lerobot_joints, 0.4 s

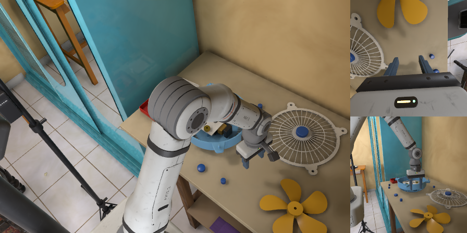R joints 4 25 121 1 34 98, 501 -27 110, 1 1 -100, -98 21 -1, 55. Torso joints 521. Camera 20 -334 1095, 36 51 -78, 68 -72 -16
{"j1.pos": 3.8, "j2.pos": 24.7, "j3.pos": 121.2, "j4.pos": 0.9, "j5.pos": 33.7, "j6.pos": 97.7, "grip.pos": 50, "t1.pos": 520.8}

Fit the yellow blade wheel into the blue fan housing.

{"j1.pos": 17.0, "j2.pos": 27.4, "j3.pos": 120.7, "j4.pos": 0.1, "j5.pos": 31.7, "j6.pos": 81.5, "grip.pos": 50, "t1.pos": 520.8}
